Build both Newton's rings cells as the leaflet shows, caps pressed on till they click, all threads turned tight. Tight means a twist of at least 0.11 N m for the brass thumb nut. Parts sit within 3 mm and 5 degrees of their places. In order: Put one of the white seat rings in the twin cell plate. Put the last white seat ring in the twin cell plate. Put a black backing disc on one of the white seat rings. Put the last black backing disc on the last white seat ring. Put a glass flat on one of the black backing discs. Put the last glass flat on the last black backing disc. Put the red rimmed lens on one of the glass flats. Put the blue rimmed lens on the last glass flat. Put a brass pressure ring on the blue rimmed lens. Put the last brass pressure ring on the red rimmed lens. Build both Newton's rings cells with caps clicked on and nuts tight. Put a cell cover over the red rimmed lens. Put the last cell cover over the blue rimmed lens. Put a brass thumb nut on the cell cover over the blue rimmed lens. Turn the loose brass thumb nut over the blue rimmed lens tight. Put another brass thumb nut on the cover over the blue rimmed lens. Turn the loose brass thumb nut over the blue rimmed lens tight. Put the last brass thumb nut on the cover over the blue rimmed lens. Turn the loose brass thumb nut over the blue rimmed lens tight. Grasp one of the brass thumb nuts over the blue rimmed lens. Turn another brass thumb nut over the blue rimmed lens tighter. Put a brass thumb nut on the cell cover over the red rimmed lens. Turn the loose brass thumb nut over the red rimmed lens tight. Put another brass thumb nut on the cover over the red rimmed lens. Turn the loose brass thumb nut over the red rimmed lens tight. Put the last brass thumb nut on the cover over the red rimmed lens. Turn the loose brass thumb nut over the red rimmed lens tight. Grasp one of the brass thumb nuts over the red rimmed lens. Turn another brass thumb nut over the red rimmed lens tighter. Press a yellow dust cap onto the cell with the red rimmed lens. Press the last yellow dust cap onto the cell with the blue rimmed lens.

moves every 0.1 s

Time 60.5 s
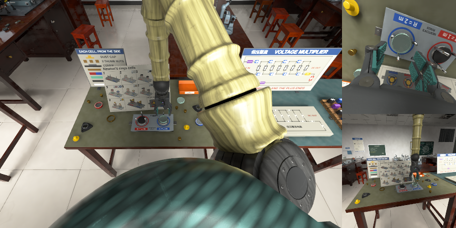C554 R490682398499600501400499500066e494509377 E462554

R527476518
R538494527
R543507531
R543512532
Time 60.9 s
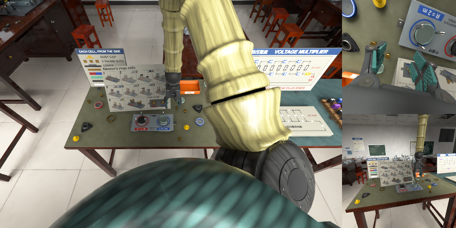C554 R506681409499600500400499500066e506505379 E462554

R542512531
R540510532e527516516
R537508536
R530504542
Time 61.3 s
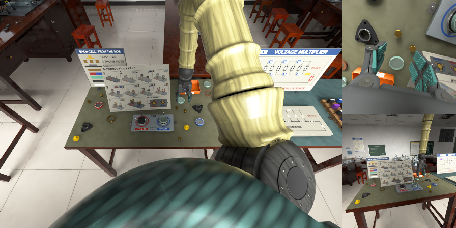C554 R524685426500600500400500500066e520512387 E462554

R520499547
R503500544
R484508532
R476514520
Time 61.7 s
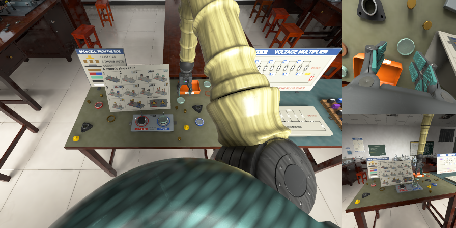C554 R523687442500600500400500500066e520520391 E462554

R481516508
R490513501
hold
hold
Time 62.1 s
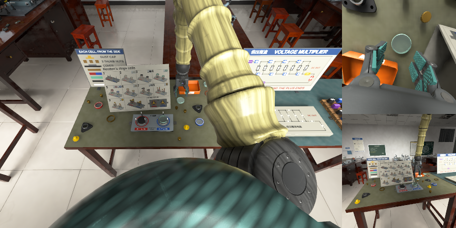C554 R519692444500600500400500500066e515525392 E462554

hold
hold
hold
R500505500
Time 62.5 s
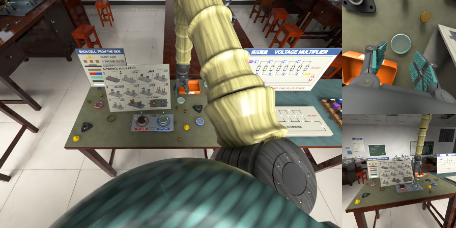C554 R519692444500600500400500500066e516525392 E462554

R500511500
R500519500
R499522500
R499519500
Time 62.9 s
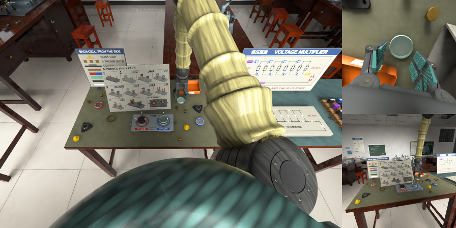C554 R519701444500600500400500500066e516532394 E462554

R500513500
R500506500
hold
hold
R500499499500501500480
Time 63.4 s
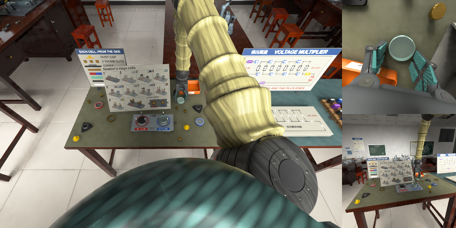C554 R519703444500600500400500500066e516535395 E462554

hold
R499499499500500500500
hold
hold
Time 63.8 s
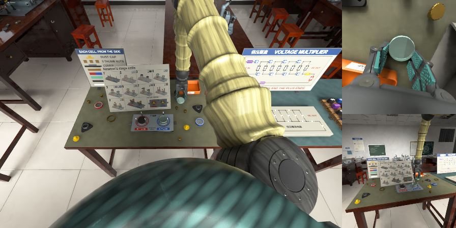C554 R519703444500600500400500500054e516535395 E462554

hold
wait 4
R501491498
R502481494
R507471484
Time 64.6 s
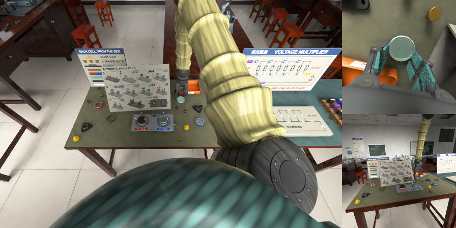C554 R520699443500600500400500500054e516531394 E462554

R510465473
R500465465
R487469459
R476476458
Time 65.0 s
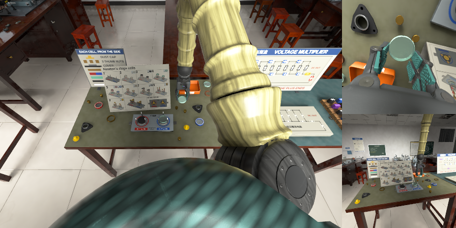C554 R519685429499600501400499500054e517514388 E462554

R468481459
R463486463
R458489467
R454493471
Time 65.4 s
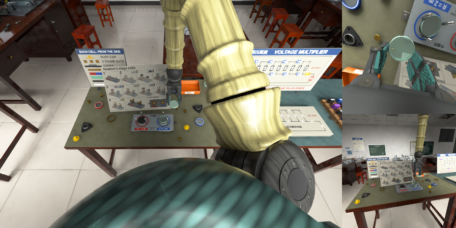C554 R504678412500600501400500500054e505505379 E462554

R451495476
R450498480
R448500484
R447502487
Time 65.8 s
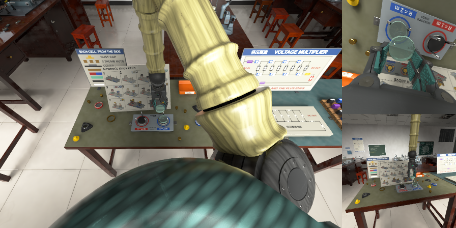C554 R482677404500600500400500500054e486504370 E462554

R448504488
R449505489e459510477
R453506490e462511477
R466508492e475511487
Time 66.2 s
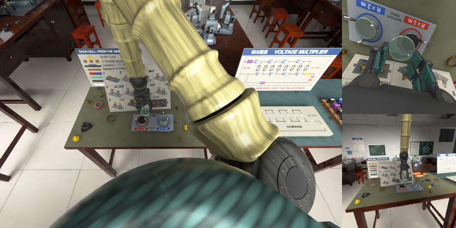C554 R462679399500600500400500500054e468508360 E462554

R480509495e487510496
R492506499e496506501
Re501502502
hold
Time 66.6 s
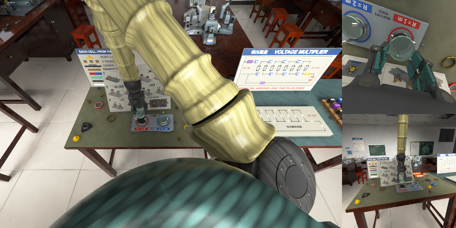C554 R454683397500600500400500500054e464511359 E462554

hold
R499503499
R500508499
R500512499
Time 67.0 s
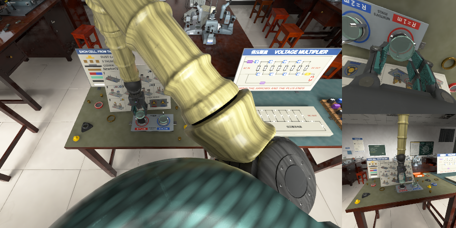C554 R454684397500600500400500500054e464513360 E462554

R500514500
R500518500
R500522500
R500519500
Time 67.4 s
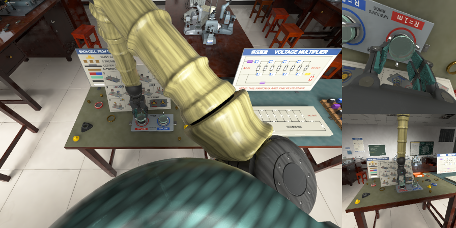C554 R454692397500600500400500500054e463520363 E462554

R500513500
R500505499
hold
hold
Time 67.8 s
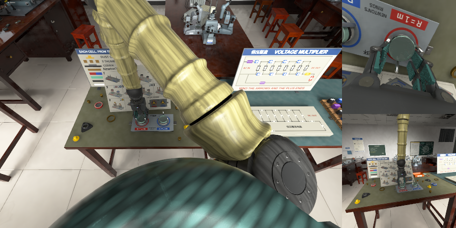C554 R454696397500600500400500500054e463523365 E462554

hold
R500500500500500500512
hold
hold
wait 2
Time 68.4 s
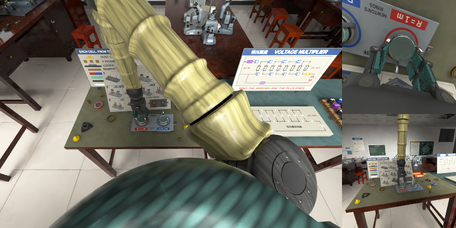C554 R454696397500600500400500500058e463523365 E462554

hold
hold
hold
R500499500
R500492500
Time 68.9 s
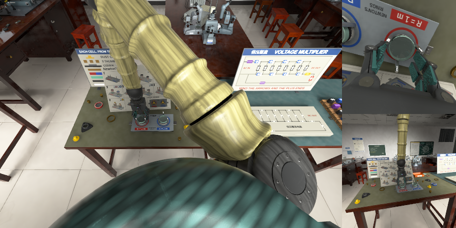C554 R454695397500600500400500500066e463523365 E462554

R498483501
R491472506
R482464513
R475461518
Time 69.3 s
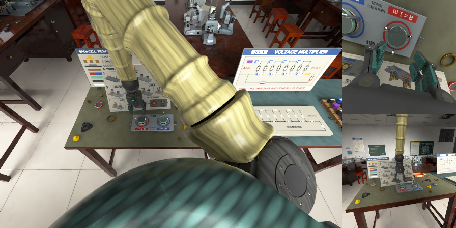C554 R448682401499600500400499500066e462514359 E462554

R473461520
R472461521
R472462521
R472461521
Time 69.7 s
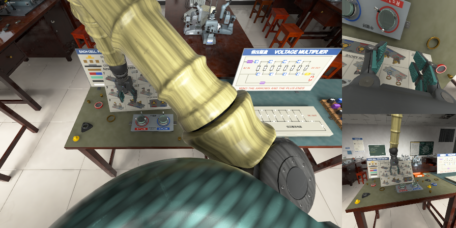C554 R438667410500600500400500500066e457507349 E462554

R472461521
R472461521
R472462521
R471462521
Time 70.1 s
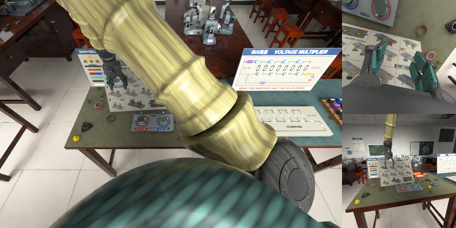C554 R424647420500600500400500500066e455503343 E462554

R470463521
R468465520e501500501
R464468520e501504505
R460474520
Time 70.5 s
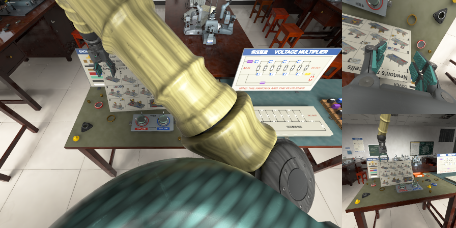C554 R409632429500600500400500500066e454504342 E462554

R456481518
R451489514
R449497512
R451508510
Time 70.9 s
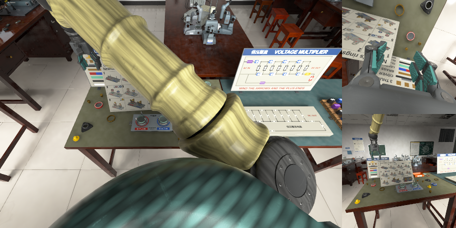C554 R388628436500600500400500500066e449515345 E462554

R454518508
R462532503
R472543499
R484550496
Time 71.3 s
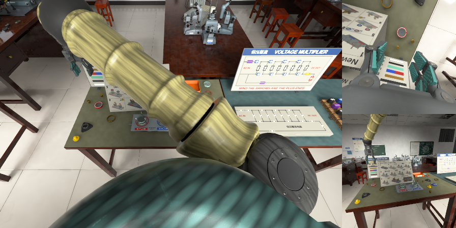C554 R373643437500600499400500500066e443537350 E462554

R495552494
R500553493
R502553493
R502553494
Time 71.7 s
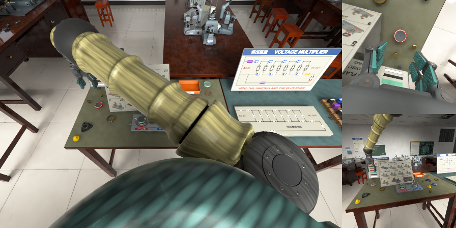C554 R372666434500600500400500500066e441551352 E462554

R502553495
R502551496
R501546498
R500535499
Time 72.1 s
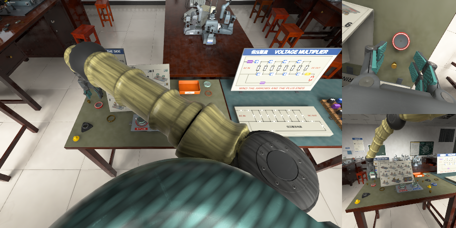C554 R373685433500600500400500500066e441567354 E462554

R500523499
R500510500
hold
hold
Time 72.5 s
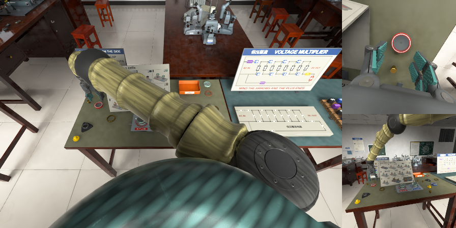C554 R373691433500600500400500500066e441573355 E462554

hold
R500505499
R500510499
R500518498
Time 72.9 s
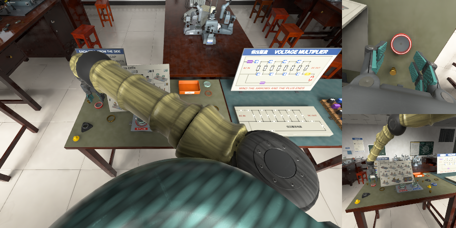C554 R373694433500600500400500500066e442575355 E462554

R500523498
R500520499
R500514500
R500506500
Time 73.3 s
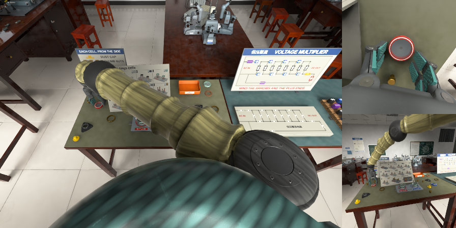C554 R373702432500600500400500500066e443584355 E462554

hold
hold
R500500499500500500480
hold
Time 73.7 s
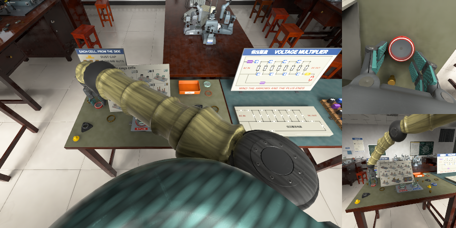C554 R373702432500600500400500500066e443584355 E462554

hold
hold
hold
hold
R500491500
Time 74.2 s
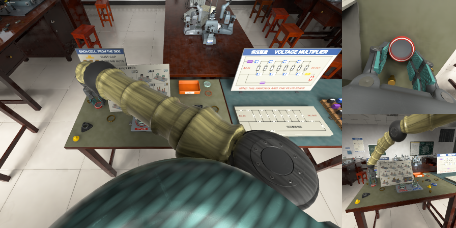C554 R373702432500600500400500500055e443584355 E462554

R500480500
R500465500e492467495
R500454499
R500446500500500499500
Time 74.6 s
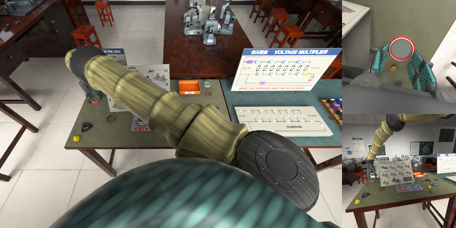C554 R373686432499600500400499500055e440569353 E462554

R501445499
R503445500
R506445500
R513446499
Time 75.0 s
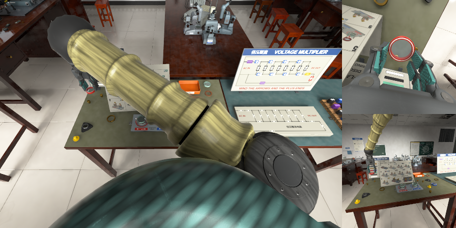C554 R375662432500600500400500500055e440548350 E462554

R520448499e513447498
R526451498e518446499
R531455496
R536461491
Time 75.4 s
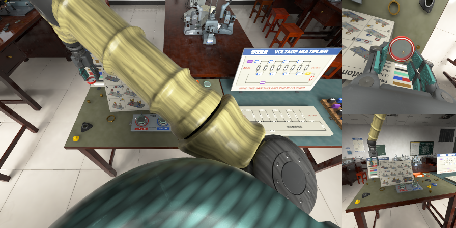C554 R387641430499600501400499500055e446524347 E462554

R541468485
R546479480
R548489476
R548500474
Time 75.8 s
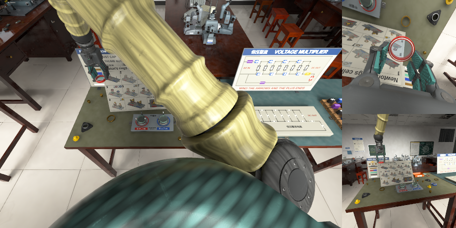C554 R406634421499600501400499500055e454503342 E462554

R547507473
R545516474
R543523476
R540530479
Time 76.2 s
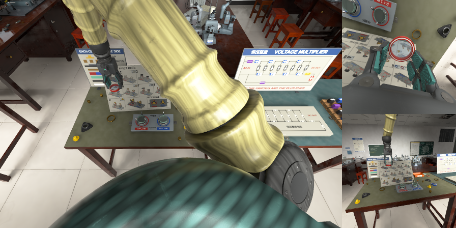C554 R426642411500600501400500500055e461493341 E462554

R537535481
R534539483
R532542484
R531542485
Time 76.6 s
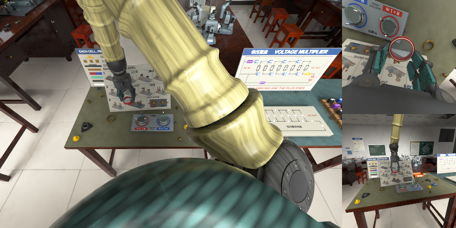C554 R441660403500600500400500500055e465497348 E462554

R530542486
R528541487
R525539488
R517530491
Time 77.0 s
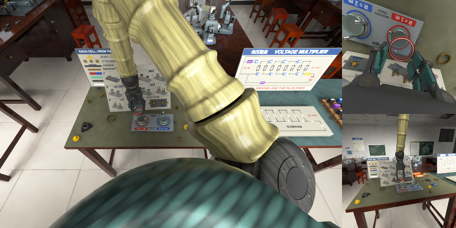C554 R452677398500600500400500500055e468506359 E462554

R509519495
R503509497
hold
hold
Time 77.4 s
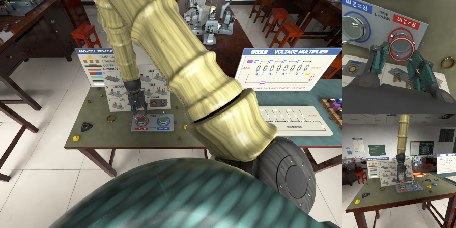C554 R454682397500600500400500500055e468510362 E462554

hold
R501505500
R501511500
R500516500
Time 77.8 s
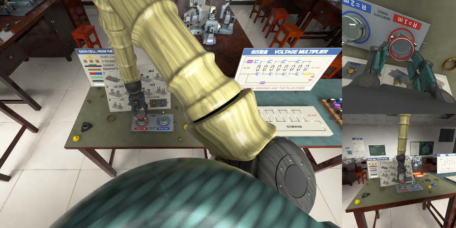C554 R454685397500600500400500500055e468512363 E462554

R499518500
R500517499
R500514499
R500508500
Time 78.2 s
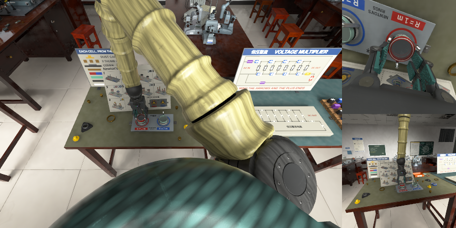C554 R454693397500600500400500500055e467519366 E462554

hold
hold
hold
R500500500500500500511
hold
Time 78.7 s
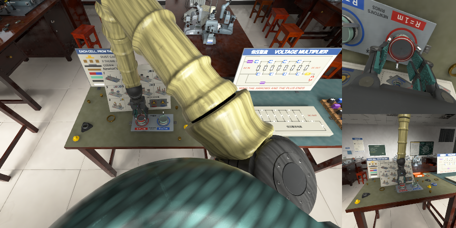C554 R454693397500600500400500500059e466520366 E462554

hold
hold
R500498499
R500492499
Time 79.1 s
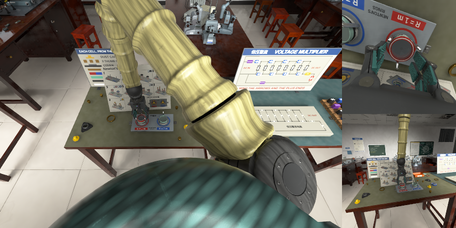C554 R454692397500600500400500500066e467519366 E462554

R501483500
R504470500
R511462499
R527472499
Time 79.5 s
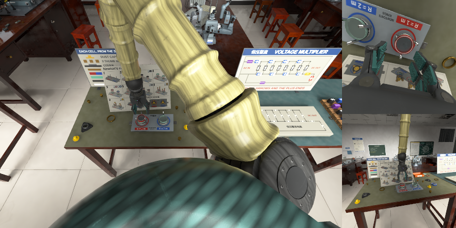C554 R456681397500600500400500500066e470509362 E462554

R543489499
R552501500
R553504501
R552504499
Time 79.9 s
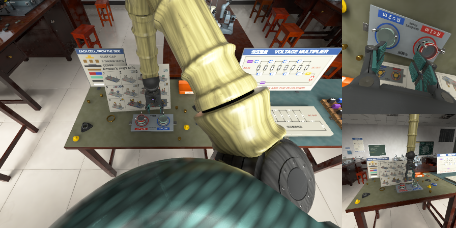C554 R480679397500600500400500500066e486504369 E462554

R552504498500500500500
R552504498
R553505499
R552505500
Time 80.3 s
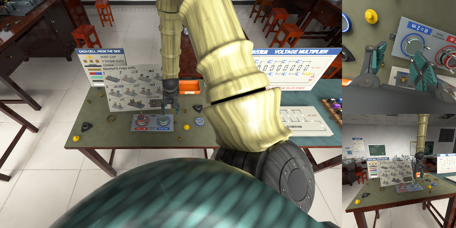C554 R503681396500600500400500500066e505504379 E462554

R551504499
R551504499
R552504498
R552505499
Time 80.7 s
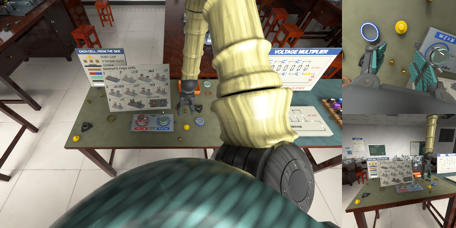C554 R527683396500600500400500500066e526506385 E462554

R551505500
R549509499
R543513499
R528516499
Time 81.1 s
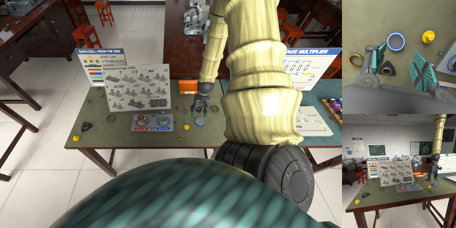C554 R547688396500600500400500500066e545509388 E462554

R512515500
R503509500
hold
hold
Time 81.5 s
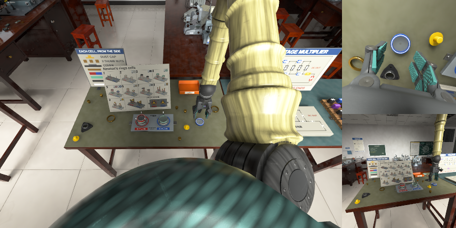C554 R549691396500600500400500500066e548514390 E462554

hold
hold
R500505500
R500511500
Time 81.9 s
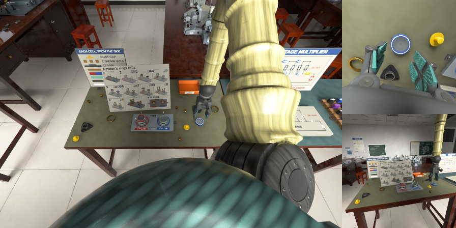C554 R549693396500600500400500500066e548514390 E462554

R500518500
R500523501
R501520500
R500513500
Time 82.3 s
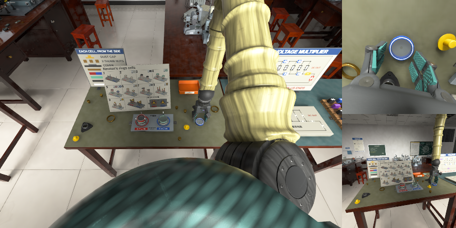C554 R549702396500600500400500500066e548523393 E462554

R500506500
hold
hold
R499499499500500500480
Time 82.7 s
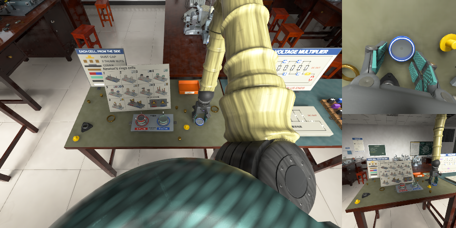C554 R549703397500600500400500500066e548525395 E462554

hold
hold
hold
hold
hold
